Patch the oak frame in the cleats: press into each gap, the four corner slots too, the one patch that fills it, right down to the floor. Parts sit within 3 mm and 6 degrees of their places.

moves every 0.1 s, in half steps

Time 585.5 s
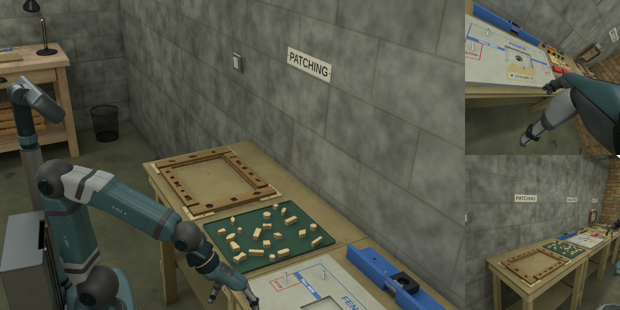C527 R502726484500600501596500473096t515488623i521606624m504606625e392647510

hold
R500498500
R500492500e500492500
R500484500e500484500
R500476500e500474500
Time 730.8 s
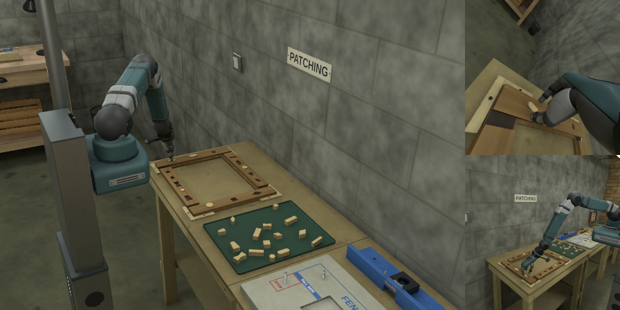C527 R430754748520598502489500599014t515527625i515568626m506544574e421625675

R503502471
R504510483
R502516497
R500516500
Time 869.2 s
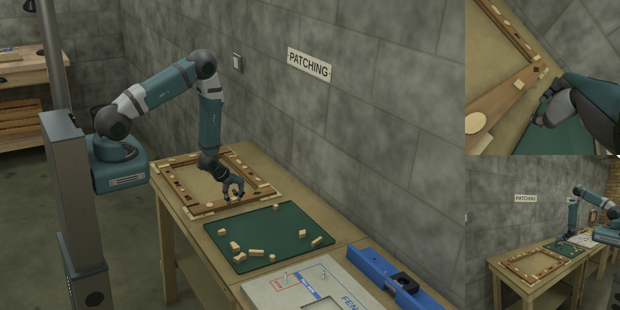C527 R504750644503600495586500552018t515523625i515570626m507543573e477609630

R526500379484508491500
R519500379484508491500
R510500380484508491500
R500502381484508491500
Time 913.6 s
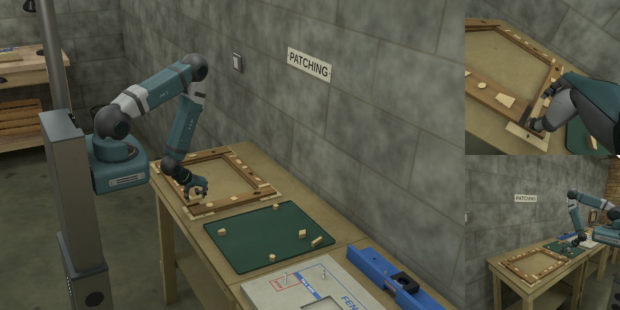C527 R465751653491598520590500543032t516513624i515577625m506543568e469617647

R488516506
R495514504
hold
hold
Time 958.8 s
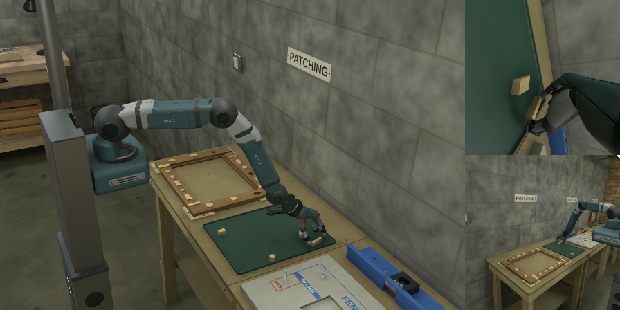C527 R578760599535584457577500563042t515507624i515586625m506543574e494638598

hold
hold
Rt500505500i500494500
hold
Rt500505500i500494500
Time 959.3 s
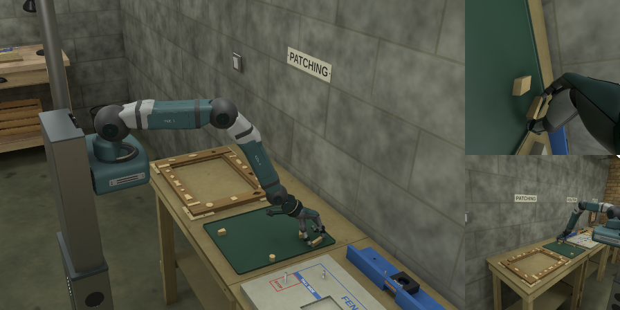C527 R578760599535584457577500563037t515510624i515582625m506543574e494639598

Rt500504500i500495500
Rt500503500i500495500
Rt500504500i500495500
Rt500501500i500498500
Rt500503500i500497500m500500498
Rt500504500i500496500m500500497
Rm500500497
Rt500505500m500500497
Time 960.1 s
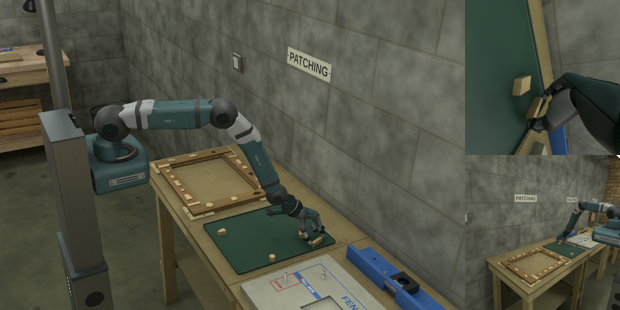C527 R578760599535584457577500563032t515513624i515577626m506543572e494639598

Rm500500497
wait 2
R500486500
R500470500
R499454502
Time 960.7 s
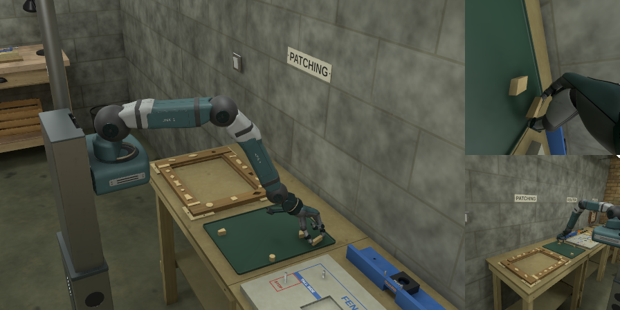C527 R578757599535584457577500563032t515514625i515577626m506543569e493636598

R498450506
R493464524500496500500
R481482548500492500500
R467496579500486500500
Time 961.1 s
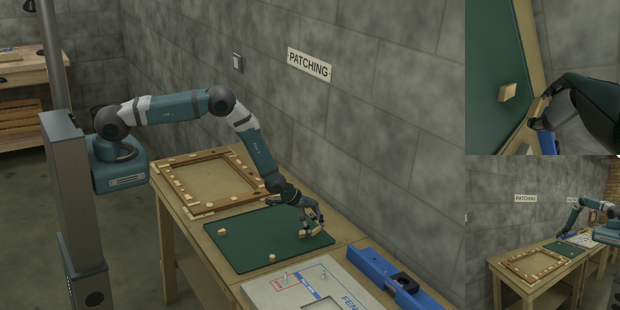C527 R577750602536584458576500565032t515514625i515577626m506543569e492628601

R456498601500482500500
R447500612500480500500
R439500611500478500500
R436500609500478500500
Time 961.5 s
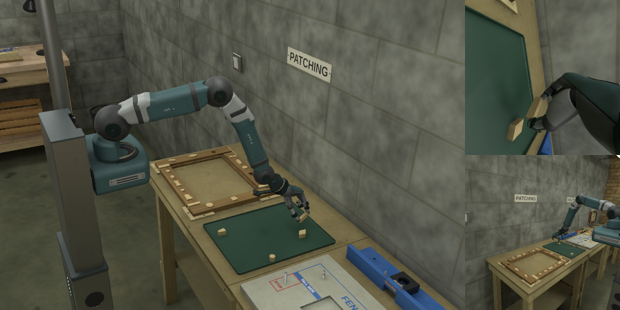C527 R566750625542583464566500575032t515514625i515577626m506543569e489625612

R435500604500478500500
R442504586500482500500
R453508567502486501500
R471526538502492501500
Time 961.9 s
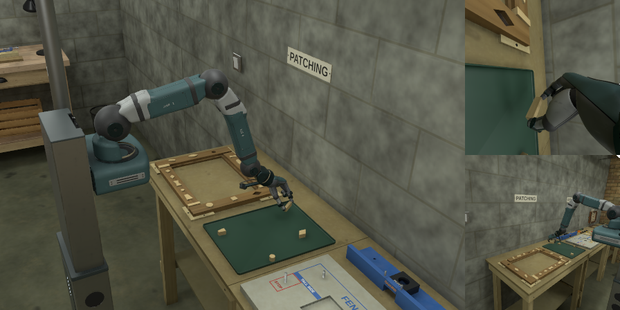C527 R554750643546583470555500583032t515514625i515578626m506543569e486623622

R486544517
R495548507
R499538504
R499522502
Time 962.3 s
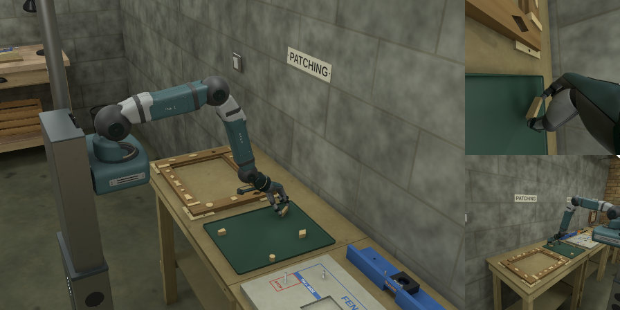C527 R553759645546584471554500584032t515514625i515578626m506543569e487630624

R500510500500502503500
R503502500504506508500
R503500500508514513500
R506500499515520517500
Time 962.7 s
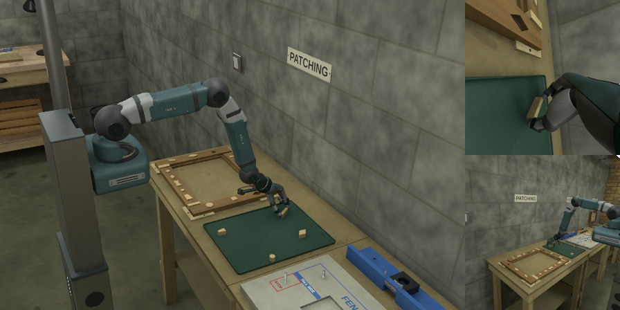C527 R553760645541587471558500582031t514514625i515578626m506543569e487631624

R506500499518524520500
R504500498518528520500
R504500498518528520500
R505502496519528518500
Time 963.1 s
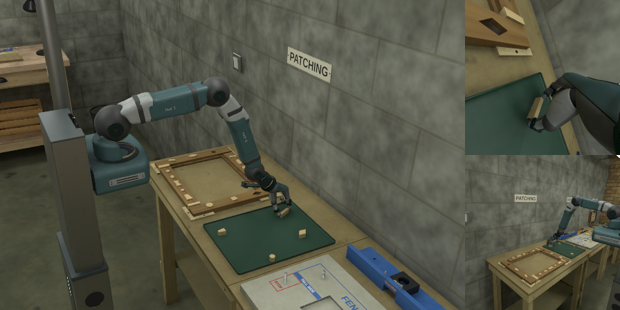C527 R553760645523594476572500569031t514514625i515578626m506543569e487630622

R505502496519528515500
R504502498518528513500
R502502497516526511500
R502502497513520509500
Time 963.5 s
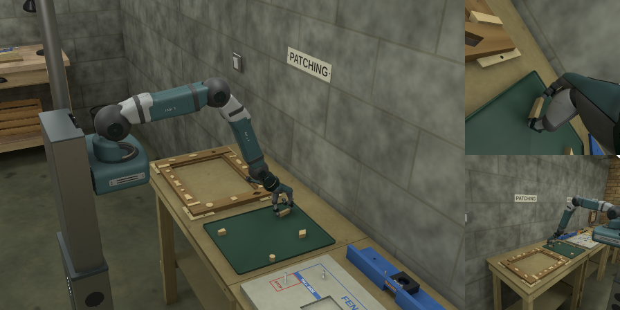C527 R553761645510598485584500554031t514514625i515577626m506543569e488630621

R501502498508514506500
hold
R500500500502502501500
hold
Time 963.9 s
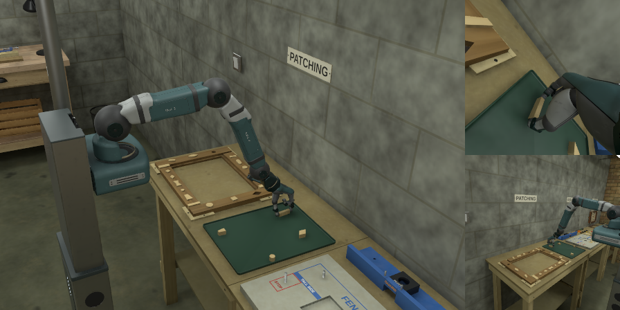C527 R553761645506599489588500548031t514514625i515577626m506543569e488630621

hold
Rt501502500i501498500
Rt499500500i500500501
Rt500498500i500502500
Rt500496500i500504500
Rt500492500i500509499m500500501
Rt501494500m500500503
Rt501497500i500504500m500500504
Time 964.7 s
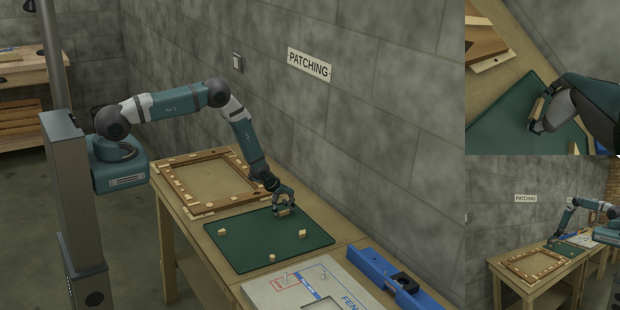C527 R553761645506599489588500548042t514507625i515586625m506543570e488630621

Rm500500504
hold
hold
Rm500500501
R500496500
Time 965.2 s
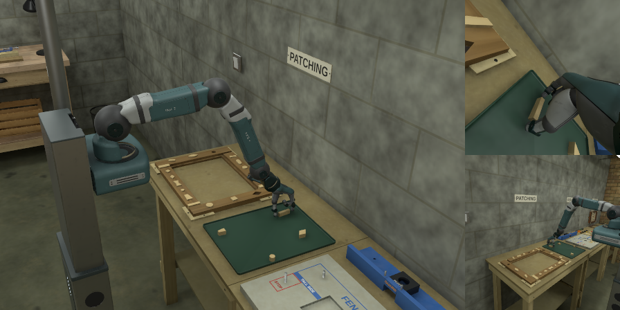C527 R553761645506599489588500548043t515507625i515586626m506543574e488630621

R500482500
R501460498
R500448497
R500454497498498499500
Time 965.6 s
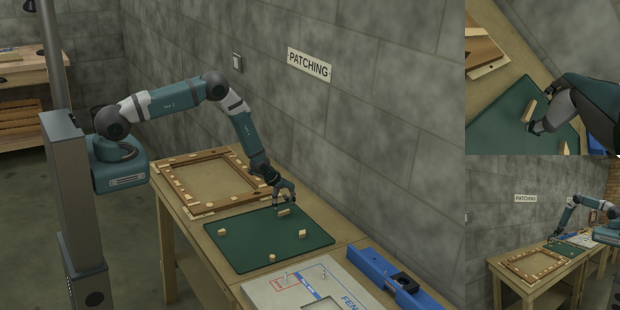C527 R553753645506599489588500548043t515507625i515586626m506543574e487624620

R498470499
R500486500
hold
hold
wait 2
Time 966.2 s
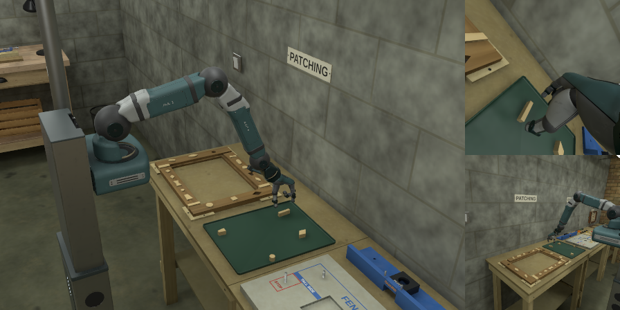C527 R553750645507599488587500549043t515507625i515586626m506543574e486621620

R500506500t500501500
R500512500t500503500i500498500m500500498
R500520500502502501500t500501500i501500500m500501500
R500528500t500503500i500498500m500500498
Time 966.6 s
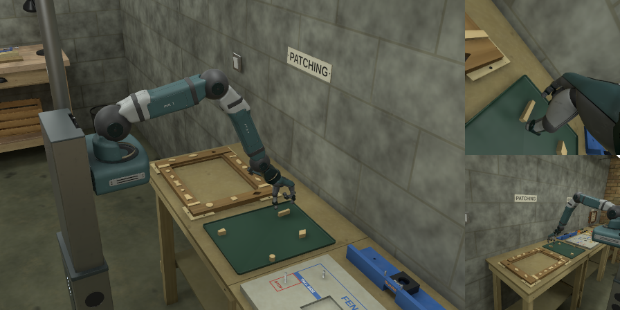C527 R553753645506599489588500548041t515508625i515586626m506544573e486622620

R500534500t500501500i500499500m500500501
R500532500t500503500i500497500m500500499
R500526500t500501500i500499500m500500501
R500516500t500499500i500501500m500500501
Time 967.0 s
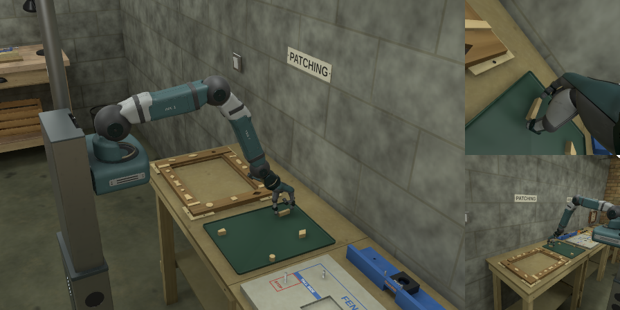C527 R553759645506599489588500548038t515510625i515584626m506544573e488628620

R500508500t500498500
hold
hold
Rt500504500i500497500
hold
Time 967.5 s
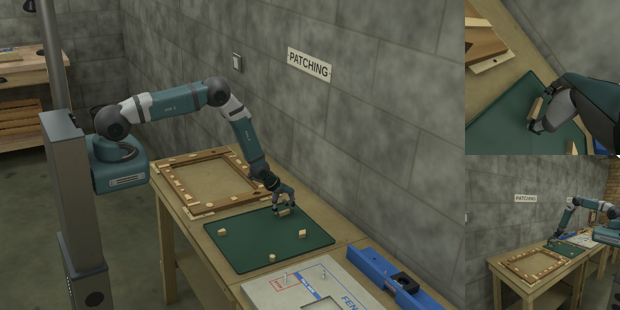C527 R553760645506599489588500548040t515509625i515585626m506543574e488629621

Rt500504500
Rt500504500i500496500
Ri500496500
Rt500503500i500495500
Rt500503500i500495500
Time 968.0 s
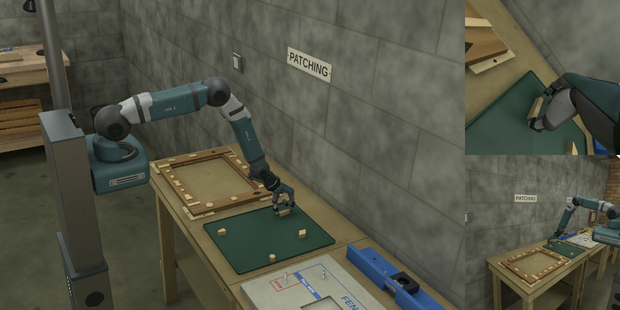C527 R553760645506599489588500548032t515514625i515579626m506543574e488629620

Ri500497499m500500499
Ri500497499m500500497
Rt500505499i500496499
Rm500500497
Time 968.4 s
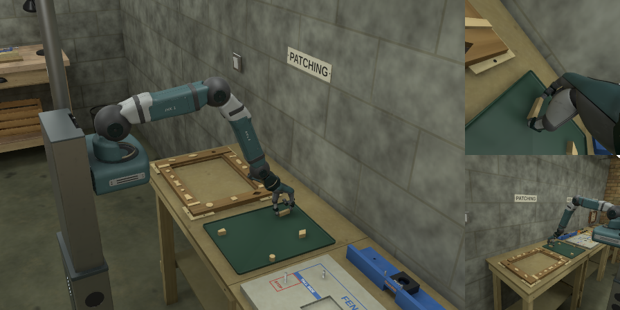C527 R553760645506599489588500548031t515515624i515578625m506544571e488629620

Rm500500497
hold
hold
R500500500502504501500
R501502498506508502500
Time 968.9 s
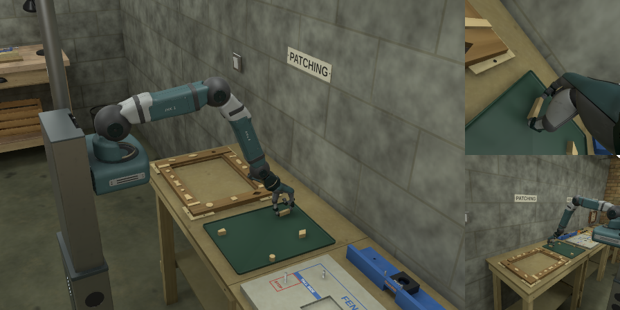C527 R553760645506599489588500547031t515515624i515578625m506544569e488629620

R501502498511516505500
R502502497515522506500
R501502496517528507500
R501502496520530507500
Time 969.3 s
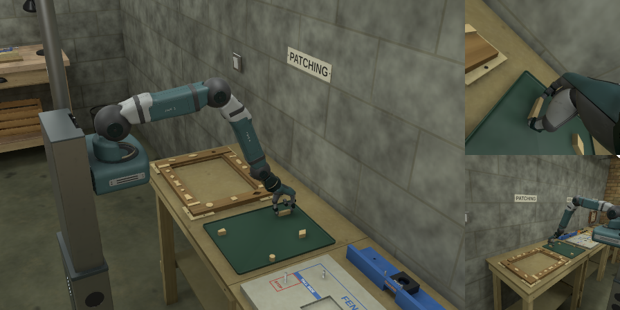C527 R553760645501600498594500534031t515515624i515578625m506544569e488629620

R501502496521530505500
R501502496521530505500
R499502494521530505500
R499504494522530503500
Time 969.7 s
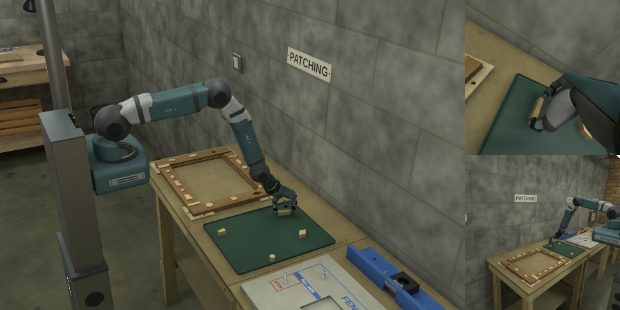C527 R553760645498599513599500513031t515515624i515578625m506544569e489630618

R499504494522528500500
R499504494522526500500
R500502497516520499500
R500502497510512500500
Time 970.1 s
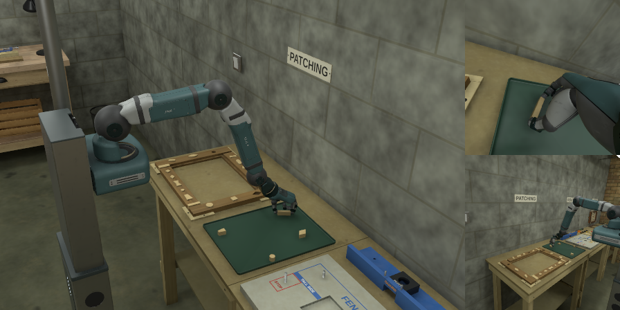C527 R553761644502596527600500494031t515515624i515578625m506544569e489631618

R500500500504506501500
R500500500
hold
hold
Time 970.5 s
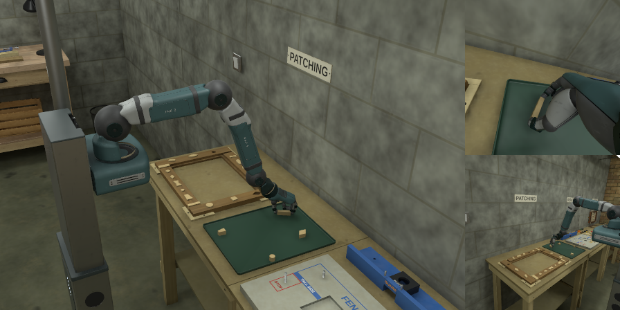C527 R553761644502596529600500492031t515515624i515578625m506544569e489631617

Rt500502500i500498500
Rt499500500i500499500
Rt500498500i500502500
Rt500496500i500504500
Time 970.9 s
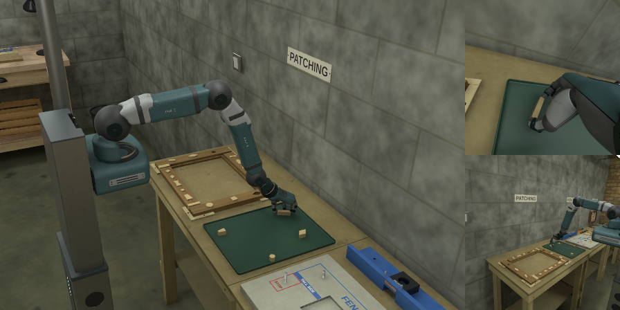C527 R553761644502596529600500492032t515514624i515579625m506544569e489631617

Rt500493500i500508500m500500501
Rm500500503
Ri500504500m500500504
Rt501499500m500500504
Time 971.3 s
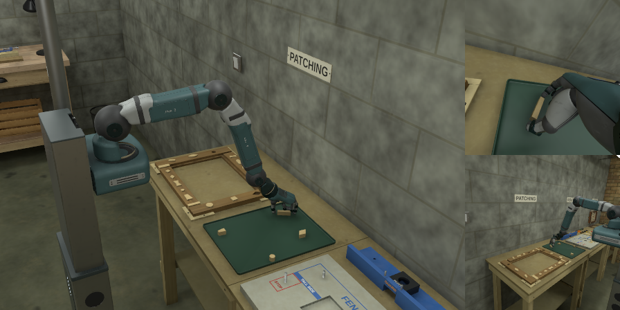C527 R553761644502596529600500492042t514508624i515586625m506543571e489631617

hold
hold
R500498500
R500496500
R501482498
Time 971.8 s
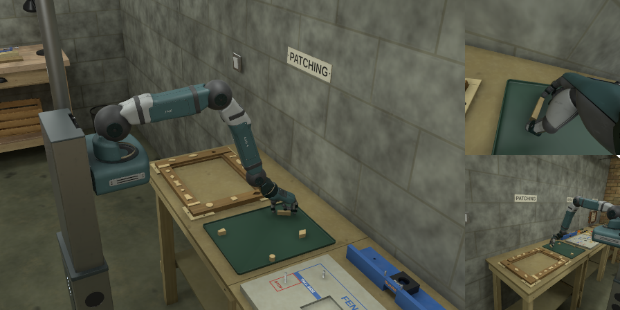C527 R553761644502596529600500492042t515508624i515587625m506543574e489631617

R500460497
R501450496
R500456493500502500500
R500472493
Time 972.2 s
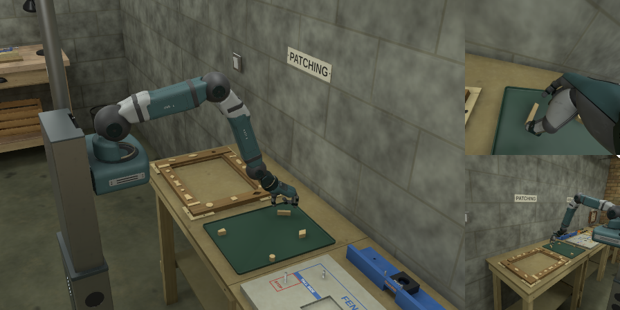C527 R553752643503596529600500491042t515508624i515587625m506543574e488623617

R501486496
hold
hold
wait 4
R499506504503502500500t500501500i501499500
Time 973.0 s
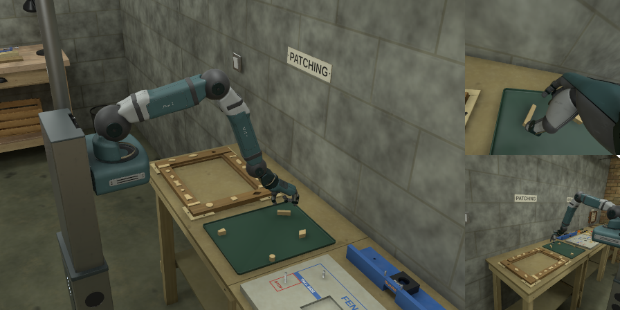C527 R553750643503596529600500491042t515508624i515587625m506543574e487621616

R499512509
R497522508
R499528504i500499500
R500532500
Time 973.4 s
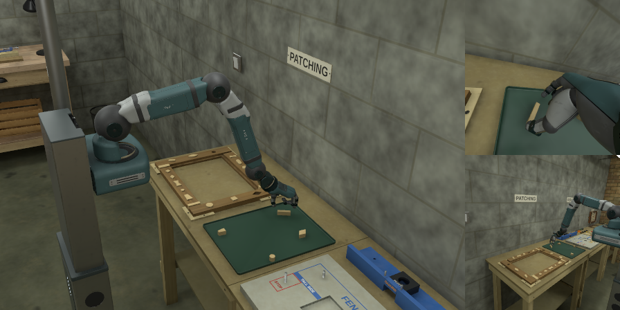C527 R553754644503595531600500490041t515508624i515586625m506543574e488625617

R500532500
R500524500
R500516500
hold
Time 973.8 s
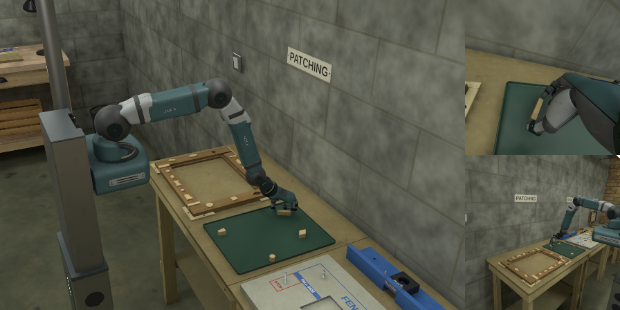C527 R553760644503595531600500490041t515508624i515585625m506543574e489630617

hold
R500500500
hold
Rt500505500i500494500
hold
Rt500505500i500495500
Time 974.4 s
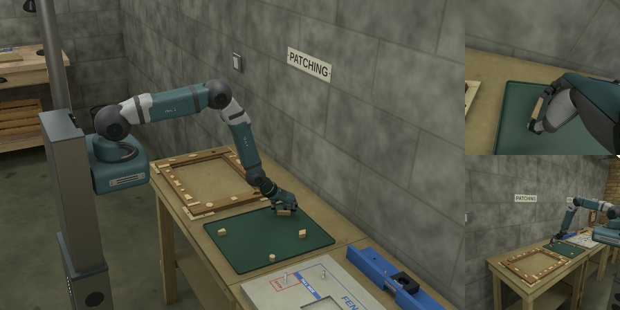C527 R553760644503595531600500490037t516510624i515582625m506543574e489630617

Rt500504500i500495500
Rt500504500i500495500
Rt500499500i500499500
Rt500503500i500497500m500500499
Rm500500497
Rt500505500i500496500
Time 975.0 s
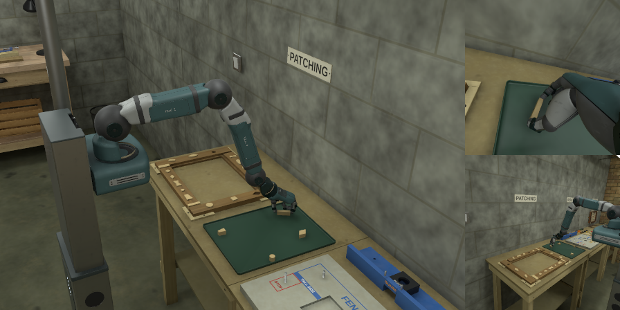C527 R553760644503595531600500490032t515514624i515578625m506544572e489630617

Rm500500497
Ri500496500m500500497
hold
hold
R500502500503504500500
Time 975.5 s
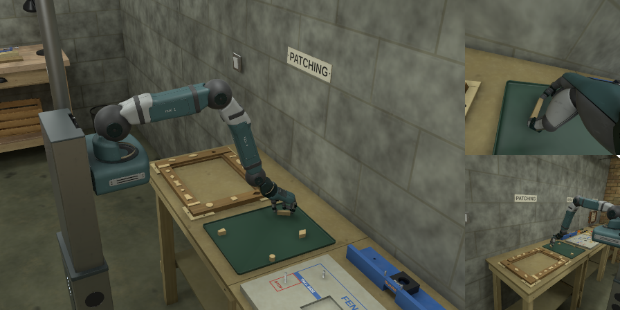C527 R553760644503595531600500490031t515514624i515578626m506544569e489630617

R498502499508508499500
R500504497513514499500
R498504496517518497500
R498504496521522495500
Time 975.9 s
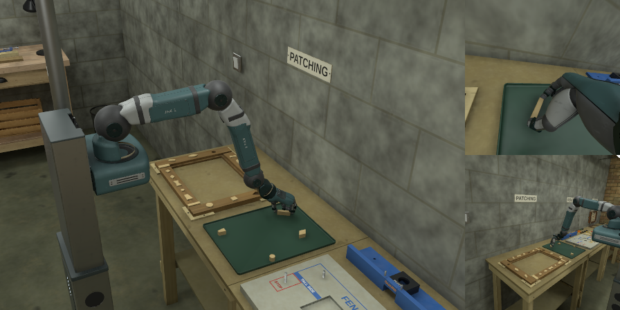C527 R553760644507592538598500481031t515514624i515578626m506543569e489631617

R498504496525522493500
R498504496525522493500
R496506495523520494500
R498504496519514494500
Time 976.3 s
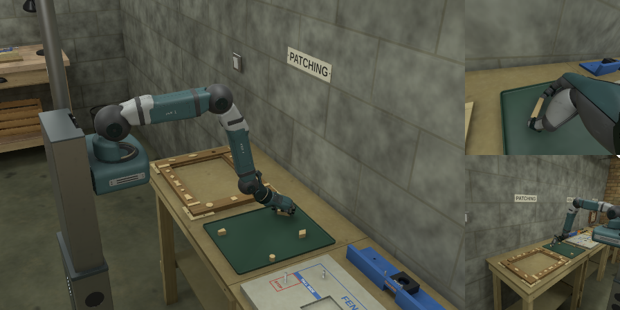C527 R553761644518584551594500467031t515514624i515578626m506543569e490634617

R498502499511510495500
R498502499507504497500
hold
R500500500500500500500
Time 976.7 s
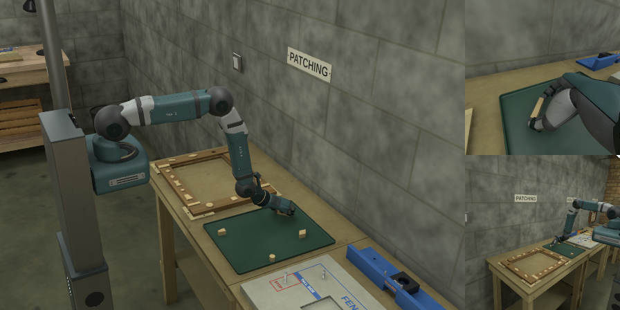C527 R552761644522581555593500462031t515514624i515578626m506543569e490636617

hold
hold
hold
Rt500502500i501498500
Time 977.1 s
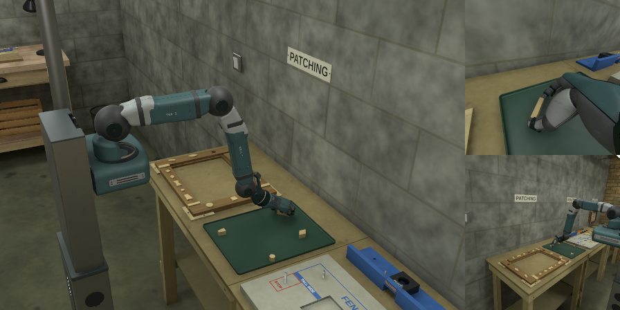C527 R553761644522581555593500462031t515514624i515578626m506543569e490636617

Rt501500500i500499500
Rt500498500i500502500
Rt500496500i500505500
Rt500492500i500510500m500500501
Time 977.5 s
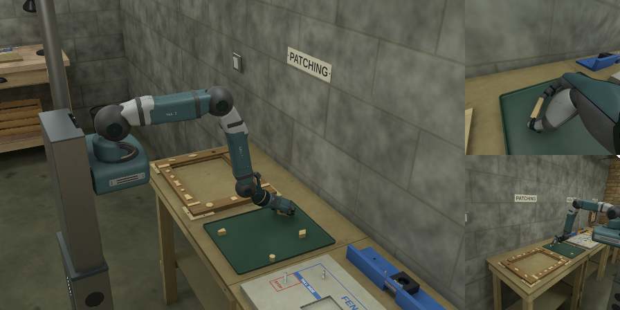C527 R553761644522581555593500462034t516512625i515580626m506543569e490636617

Rt500495500i500507500m500500503
Rm500500504
Rm500500504
Rm500500503
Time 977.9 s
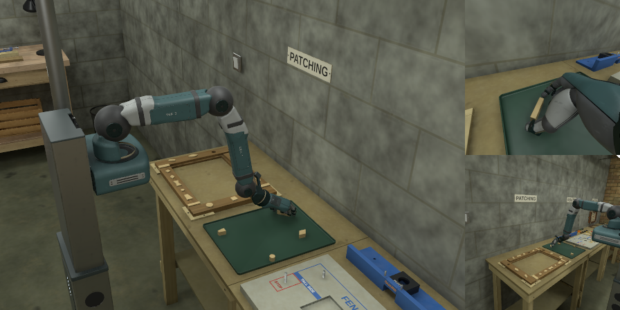C527 R553761644522581555593500462043t516507624i515587626m506543573e490636617

hold
R500498500
R500492500
R500478497
R496456492501502498500
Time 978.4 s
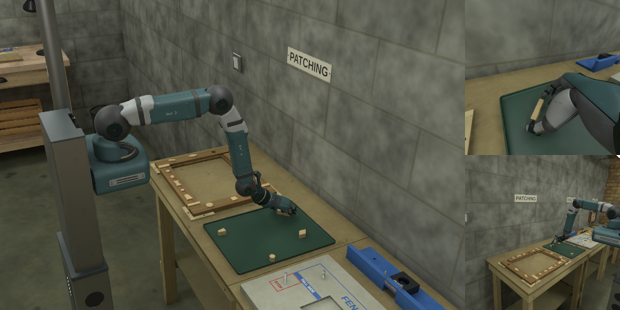C527 R553759644522581554593500462043t516507624i515587626m506543574e490634616

R491450484504504498500
R486460475506508499500
R486480478506506499500
R492492490503504500500
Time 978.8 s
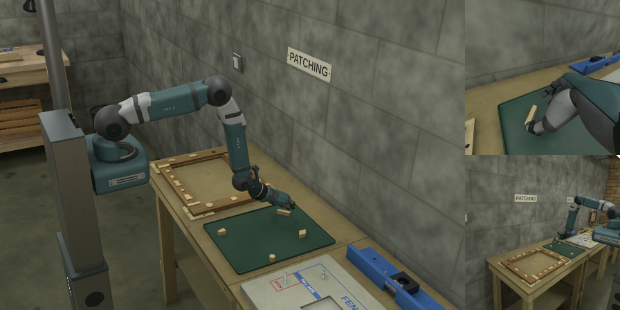C527 R550751639526579556591500458043t516507624i515587626m506543574e489626614

hold
hold
hold
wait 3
R504502508504502498500t499502500
